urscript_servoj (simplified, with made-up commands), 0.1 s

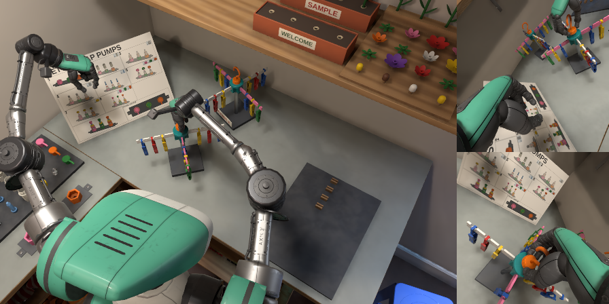R joints 116 -4 -92 59 90 -62 25, 587 186 214, -4 1 -100, 76 65 -3, 22, tips 15 27 124, 21 65 125, 4 64 125, -12 59 122, -28 62 109. L joints 124 60 -91 43 117 -91 -57, 576 499 291, 0 0 -100, -71 71 -1, 9, tips 15 -30 124, 15 -65 126, 7 -43 74, -10 -41 66, -22 -39 60. Torso joints 178. Base. Camera -103 -246 1181, 54 20 -82, 35 -94 0
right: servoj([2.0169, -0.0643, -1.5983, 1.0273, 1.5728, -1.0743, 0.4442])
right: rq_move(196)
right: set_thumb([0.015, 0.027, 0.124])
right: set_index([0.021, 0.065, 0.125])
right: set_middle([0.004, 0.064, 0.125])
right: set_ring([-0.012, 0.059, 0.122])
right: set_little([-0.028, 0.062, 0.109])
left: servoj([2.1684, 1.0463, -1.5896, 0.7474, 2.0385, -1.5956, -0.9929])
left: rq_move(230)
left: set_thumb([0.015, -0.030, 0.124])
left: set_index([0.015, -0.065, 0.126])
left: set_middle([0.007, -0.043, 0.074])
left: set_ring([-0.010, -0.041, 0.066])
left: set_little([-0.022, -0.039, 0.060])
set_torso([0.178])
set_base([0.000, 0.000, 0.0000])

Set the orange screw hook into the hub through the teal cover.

right: servoj([2.0112, -0.0650, -1.6013, 1.0297, 1.5684, -1.0717, 0.4421])
right: rq_move(236)
right: set_thumb([0.015, 0.038, 0.122])
right: set_index([0.021, 0.060, 0.124])
right: set_middle([0.004, 0.058, 0.123])
right: set_ring([-0.012, 0.060, 0.122])
left: set_thumb([0.016, -0.030, 0.124])
left: set_index([0.015, -0.064, 0.126])
left: set_middle([0.006, -0.043, 0.074])
left: set_little([-0.021, -0.039, 0.059])
set_base([0.000, 0.000, 0.0001])
